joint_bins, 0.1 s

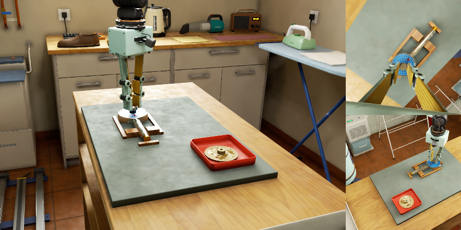R joints 40 39 103 0 38 109, 620 -493 82, 0 0 -100, -52 86 0, 28. Torso joints 114. Camera -480 -229 483, 87 -32 -37, -34 -94 2

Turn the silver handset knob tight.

128 128 128 128 128 151 26 128
